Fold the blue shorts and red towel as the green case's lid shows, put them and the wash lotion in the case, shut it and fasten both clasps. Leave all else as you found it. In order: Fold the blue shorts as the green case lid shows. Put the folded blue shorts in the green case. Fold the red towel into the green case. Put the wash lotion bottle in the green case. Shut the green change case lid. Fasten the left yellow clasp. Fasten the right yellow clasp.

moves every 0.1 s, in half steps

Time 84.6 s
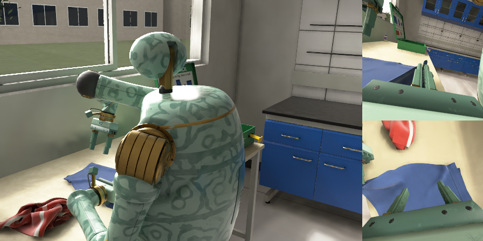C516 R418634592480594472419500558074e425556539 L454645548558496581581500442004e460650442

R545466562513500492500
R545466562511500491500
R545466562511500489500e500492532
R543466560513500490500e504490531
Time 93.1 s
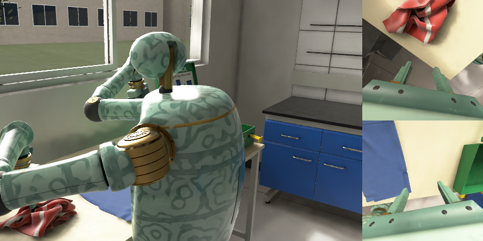C516 R460603629520597514541479589074e424583562 L384640486500600500598500482055e404593417

R527448509538562487500e514566520
R501436522549532492500e520572521
R459426541555476497500e526574521
R418420544556426491500e528570518
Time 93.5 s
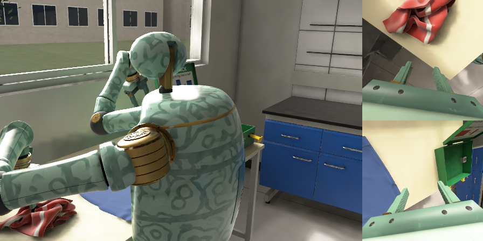C516 R459591634527588540550452572074e428597566 L384640486500600500598500482055e404593417

R387418531555402479500e529568514
R365422504554392466500e533568514
R346436471554386454500e537568513
R335458435553382444500e543568511
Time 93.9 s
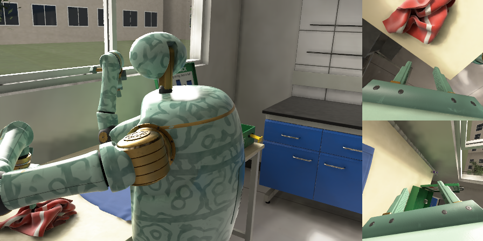C516 R431575635497560580482421559074e435611569 L384640486500600500598500482055e404593417

R331488401552380436500e547566510
R335524367551380428500e549564508
R351560339547380425500e551558510
R365572334531392447500e540538517
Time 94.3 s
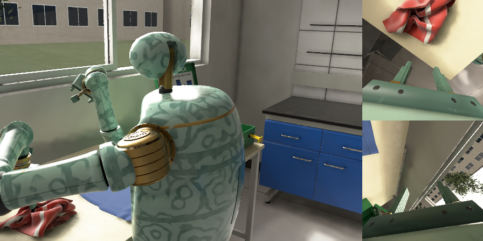C516 R394581603447544572421445475074e445625571 L384640486500600500598500482055e404593417

R377560352496414479500e518504530
R389550370464438498500e499476540
R412550378446454495500e495464544
R439558386439464488500e495462544
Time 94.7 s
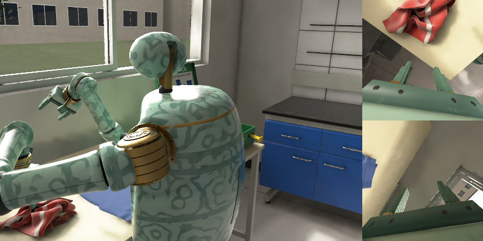C516 R372593576427560533432440459074e446622578 L384640486500600500598500482055e404593417

R468562395438474478500e499462544
R490564400437484470500e497462540
R507566392442494463500e490460529
R518570385455500458500e482464512
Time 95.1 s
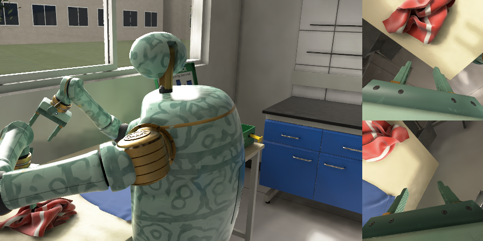C516 R371608554443582498420444478074e445615586 L384640486500600500598500482055e404593417

R526570390471506458500e476468497
R532566403481510461500e475472489
R538562420488512462500e479474489
R540558436492516465500e481474490
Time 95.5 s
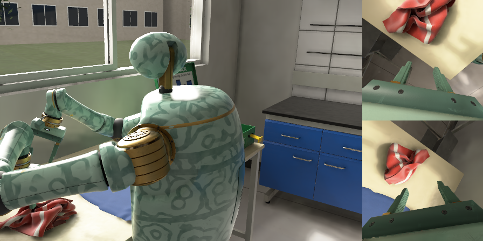C516 R377622537464593491407464490074e441609585 L384640486500600500598500482055e404593417

R540552451496518467500e483478492
R539548464500518470500e485480492
R535542474501518472500e487482494
R532536482503518476500e489484495
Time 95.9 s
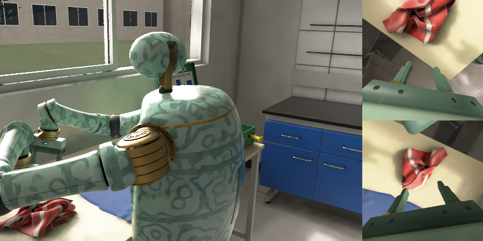C516 R385633528485599494401485504074e438605583 L384640486500600500598500482055e404593417

R530530488504516480500e491486495
R525524491504514484500e493488495
R521520494504512486500
R516514498503510490500
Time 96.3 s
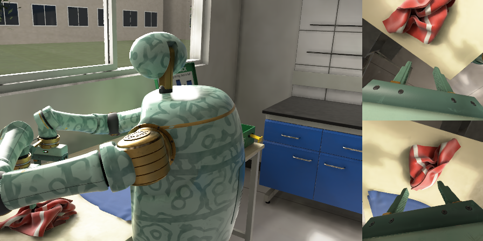C516 R390639526498600499401498515074e436602582 L384640486500600500598500482055e404593417

R510510499503506494500
hold
hold
hold
B500499499
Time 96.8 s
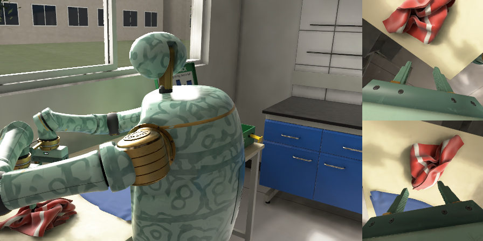C516 R391640526500600500402500517074e436602582 L384640486500600500598500482055e404593417

B498493495
B495485489
R503498504500500500500 B493477482
B490469476
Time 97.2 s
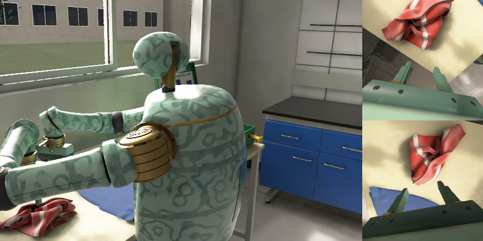C516 R395640535500600500402500520074e441602589 L386640494500600501598500479055e405593425

R502500502 B488462471
B486456467
B484452464
B483451462
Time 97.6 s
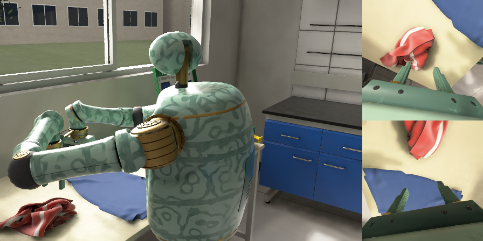C516 R410640562500600500404500529074e461602611 L397640523500600501595500470055e409593452

B483451462
B484451463
B485454465
B487459469
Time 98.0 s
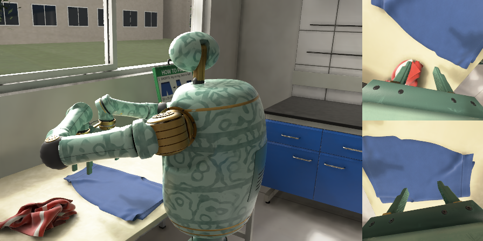C516 R430640591500600500408500540074e486602634 L413640553500600500591500460055e417593481

B489466473
B492473479
B494481486
B497490493
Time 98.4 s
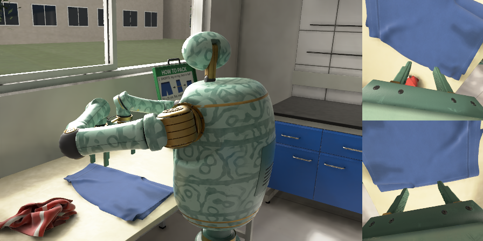C516 R443640607500600500411500546074e501602646 L424640570500600500589500454055e422593498

hold
hold
hold
hold
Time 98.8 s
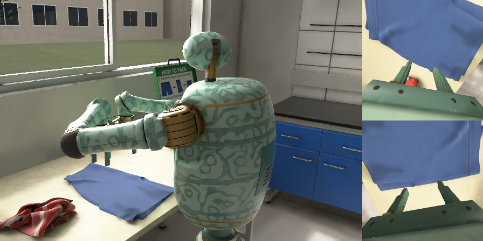C516 R443640607500600500411500546074e502602647 L424640571500600500589500454055e423593499

hold
hold
R500502498 L500502498
R502514500 L502514500
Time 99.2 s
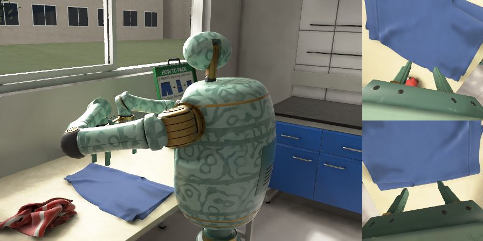C516 R443640607500600500411500546074e502602647 L424641571500600500589500454055e423593499

R502528500500500500495 L502528500
R502546500 L502546500
R502560498500500500495 L500560500
R502568500 L502568500
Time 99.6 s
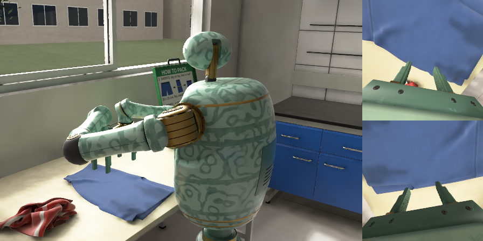C516 R444650607500600500411500546064e504608645 L424650571500600500589500454055e424599499

R502568500500500500496 L502568500500500500503
R502566500e519550478 L502566500
R502564500500502502500 L502564500
R502554500 L502552498
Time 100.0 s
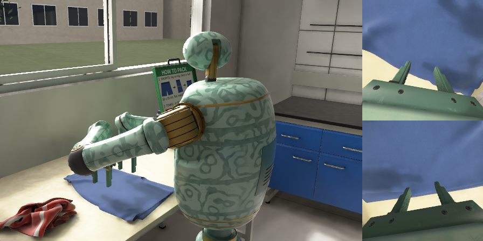C516 R444663608501600500411501546060e508618641 L424663571501600500589499453058e428608499

R502538500 L502538498
R502518498 L502520500
R502506498502500500497
hold
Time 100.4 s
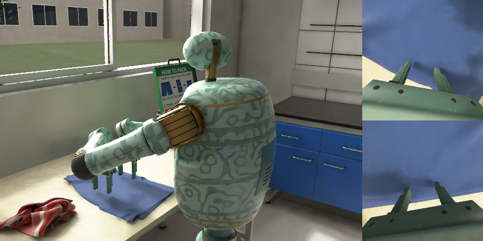C516 R444670608500600500412500547059e509621639 L424670571500600500589500454058e429611499

R500498500
hold
hold
R500500500 L500500498
R500504500 L500504500
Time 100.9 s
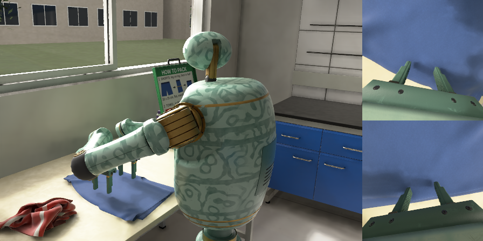C516 R444670608500600500412500547057e509621639 L424670571500600500589500454058e429611499

R500508500 L502508500
R502508500 L502508500
R502508498 L502508500
R502508498 L500508500
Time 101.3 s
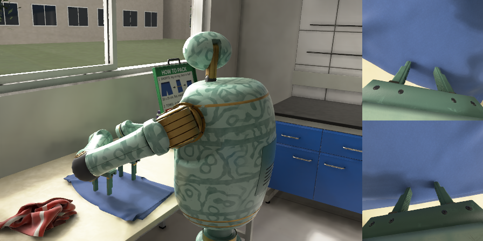C516 R444672608500600500412500547057e509622639 L424672571500600500589500454058e430612499

R500508500498500500500 L500508500
R500508500 L500508500
R500508500 L502508500
R502506500 L502508498
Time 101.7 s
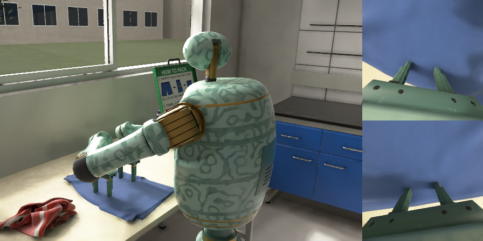C516 R444674608500600500412500547057e510623638 L425674571500600500589500454058e431613499

R502508500 L500508498500500500497
R500500500 L500498500
R502498500
hold
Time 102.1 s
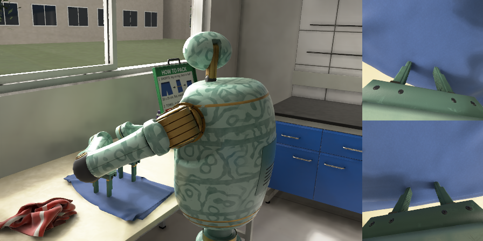C516 R444674608500600500412500547057e510623638 L425674571500600500589500453055e431613499

hold
hold
R500500500
L500500500500500500503
R502502500 L500502500
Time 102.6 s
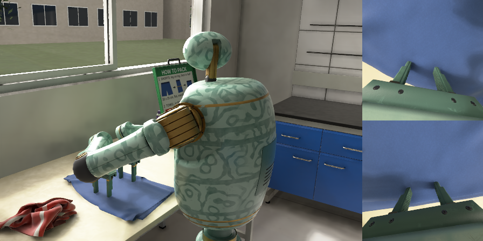C516 R444673608500600500412500547057e510623638 L424674571500600500589500454058e431613499

R502504500 L502504500
L502504500500500502497
R502504500500500500493 L500504500500500502492
L500506500500500500500
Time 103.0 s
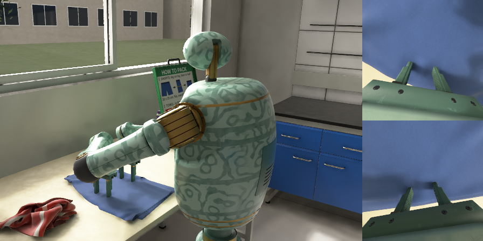C516 R444674608500600500412500547051e510623638 L425674571500600500589500454051e431613500

hold
R500504500 L500504498
R500504500500500500494 L500504498500500500494
hold
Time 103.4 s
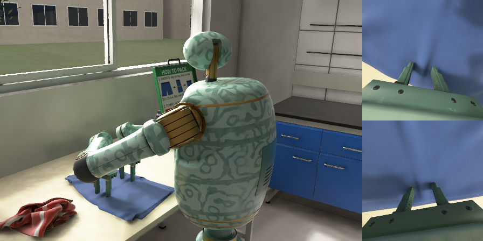C516 R444674608499600500412500547045e510623638 L425674571500600500589500453045e431614499

hold
L500506500
R502506500500500500494 L500506500500500500494
hold
R500504500500500498493 L500506498500500500493
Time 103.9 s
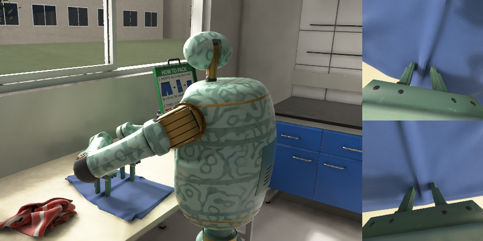C516 R444674608499600500412499547040e510623638 L425674571500600500589500453040e431614499

hold
R500504500500500500494 L500504498500500500494
hold
R502506500500500500493 L500506500498500500493
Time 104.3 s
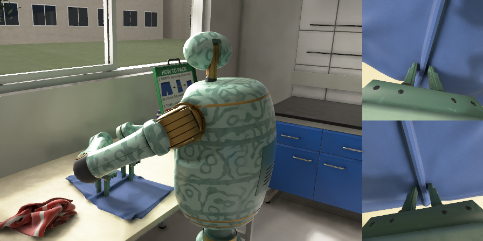C516 R444674608500600500412500547028e510623638 L425674571500600501588500453028e431614499

hold
R500504500
hold
R500504500500500500494 L500506498500500500494
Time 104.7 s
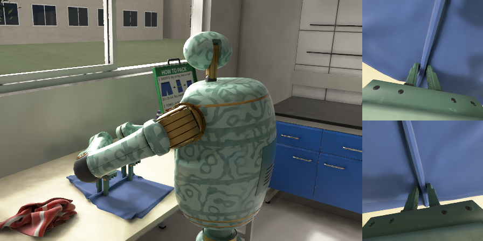C516 R444674608500600500412500547017e510623638 L425674571500600500588500453017e431613500

hold
R500506502500500500493 L500504500500500500493
hold
R500504500500500498494 L500506498500500500494
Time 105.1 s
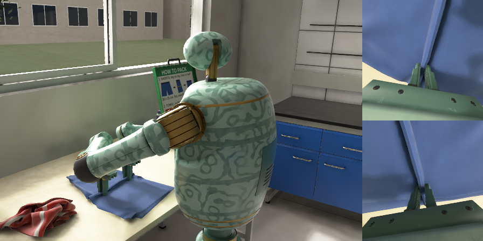C516 R444674608499600500412500547011e510623638 L425674571500600500588500453010e431613500

L500506498500500500494
R502506500500500500494 L498506498500500500495
R502504500500500500494 L498506500500500500495
R502504500500500500495 L500506500500500500495
hold
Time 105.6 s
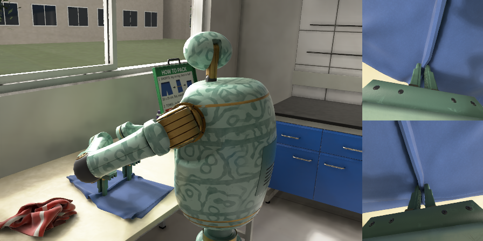C516 R444674608500600500412500547010e510623638 L425674571500600500588500453010e431614499

R502506500
L500504498
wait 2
R502496500 L498496498
R502484500 L498486498
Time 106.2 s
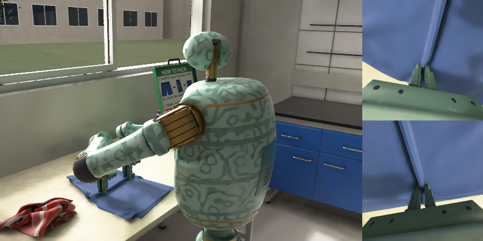C516 R444673608500600500412500547010e510623639 L425674571500600501588500453010e431613499

R500470500 L500470500
R500460500 L500458500
R500454500 L500454498498500500500
R500454500 L500454498
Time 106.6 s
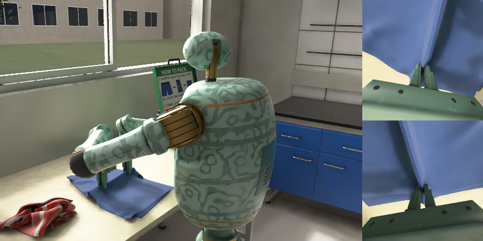C516 R444664608499600500412500547010e509619641 L424665571500600500589500453010e428609499

R500454502 L502454500
R502454502 L500454500
R502454500 L500454498
R500454500 L500454498
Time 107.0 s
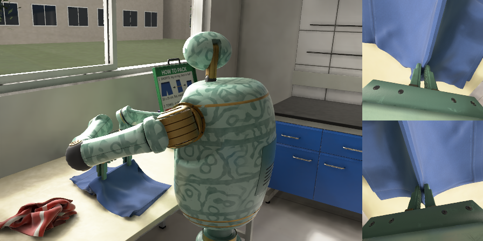C516 R444655608499600500412500547010e506613644 L424655571500600500589500453010e426603499

R500454500 L500454500
R502454500500500498500 L502454500
R502454500e489472507 L502454498
R500456500 L500456498
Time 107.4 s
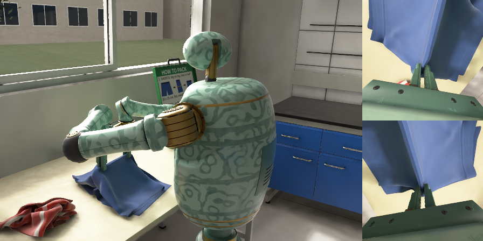C516 R444645608500600500412500547010e504606646 L425646571500600500589500453010e424597499

R500464500 L500464500
R502474500 L500474500
R502486500 L500486500
L500494498
